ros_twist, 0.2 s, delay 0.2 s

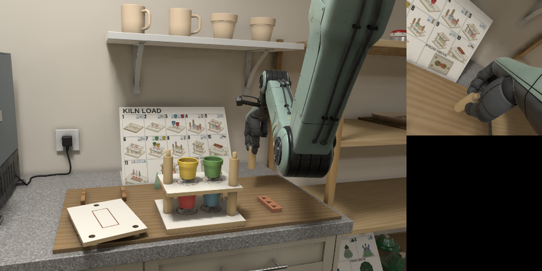R 247 -617 164, 0 -5 -100, 29 -96 5, 17, tips 20 37 149, 31 75 150, 8 73 150, -14 51 68. Base. Camera 176 491 426, 21 -96 -20, -97 -22 4

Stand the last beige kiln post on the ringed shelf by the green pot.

twist: {linear: {x: 0.105, y: 0.207, z: 0.065}, angular: {x: -0.01, y: 0.01, z: 0.56}}
gripper: {position: 0.002}
thumb: {thumb_x: 0.000, thumb_y: 0.000, thumb_z: 0.000}
index: {index_x: 0.000, index_y: 0.000, index_z: 0.000}
middle: {middle_x: 0.000, middle_y: 0.000, middle_z: 0.000}
ring: {ring_x: 0.000, ring_y: 0.000, ring_z: 0.000}
cmd_vel: {linear: {x: 0.000, y: 0.000}, angular: {z: 0.00}}
